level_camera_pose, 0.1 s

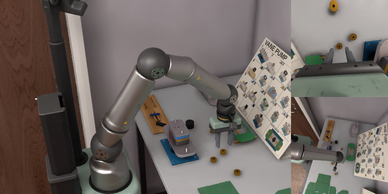R 254 1079 1331, -1 100 0, -97 -1 -24, 38. Base. Camera 1993, -3 54 84, 100 5 0
R564770583499600500403499476038 B500500500

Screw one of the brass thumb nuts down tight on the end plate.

R563771583500600500403500476038
